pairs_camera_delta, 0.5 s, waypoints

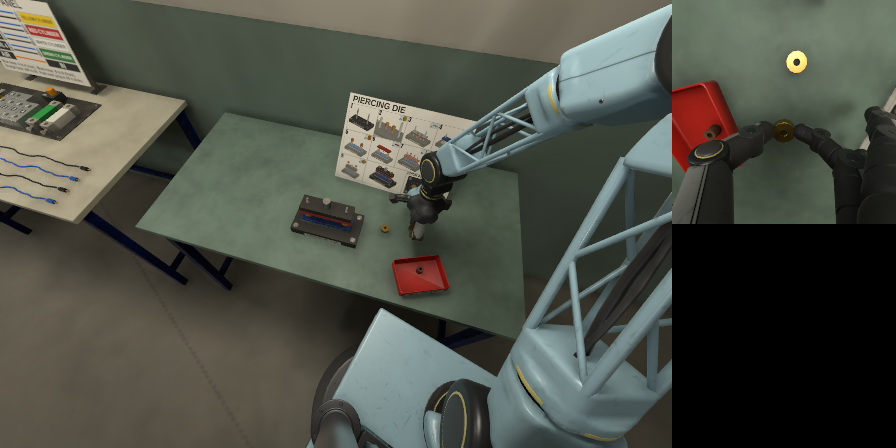R 249 8 866, 0 51 86, 17 -85 50, 23, tips 0 -24 175, 30 105 172, 0 22 177, -30 106 171. Camera 821, 0 -51 -86

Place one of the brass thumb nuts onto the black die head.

position x=-91 y=-39 z=-43 rotation rx=+0.2 ry=-11.6 rz=-19.1 grip=-15 thumb thumb_x=+0 thumb_y=+10 thumb_z=-4 index index_x=+0 index_y=-5 index_z=+3 middle middle_x=+0 middle_y=-16 middle_z=-6 ring ring_x=+0 ring_y=-7 ring_z=+4
